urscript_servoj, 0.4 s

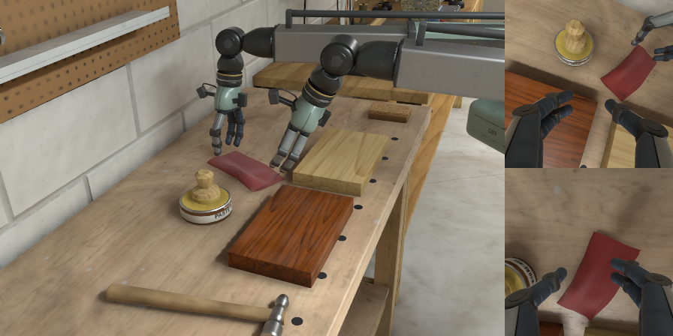R joints 32 91 256 7 -85 102, 663 -512 65, 15 5 -99, -68 -72 -14, 63, tips 0 -41 145, 12 39 147, -12 40 147. L joints -39 94 187 2 -66 101, 607 -289 125, 35 -32 -88, -48 -87 13, 46, tips 0 32 146, 12 -31 147, -12 -31 147. Torso joints 664. Camera 969 613 615, -28 -84 -47, -94 34 -5
servoj([0.5511, 1.5900, 0.256, 0.1233, -1.4878, 1.7761]) # right
rq_move(127) # right
set_thumb([0.000, -0.041, 0.145]) # right
set_index([0.012, 0.039, 0.147]) # right
set_middle([-0.012, 0.040, 0.147]) # right
servoj([-0.6766, 1.6485, 0.187, 0.0386, -1.1551, 1.7617]) # left
rq_move(162) # left
set_thumb([0.000, 0.032, 0.146]) # left
set_index([0.012, -0.031, 0.147]) # left
set_middle([-0.012, -0.031, 0.147]) # left
set_torso([0.664])

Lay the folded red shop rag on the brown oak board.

servoj([0.5312, 1.5959, 0.246, 0.0912, -1.5396, 1.4590]) # right
set_index([0.012, 0.040, 0.147]) # right
servoj([-0.6640, 1.6913, 0.205, -0.0113, -1.3574, 2.0525]) # left
rq_move(161) # left
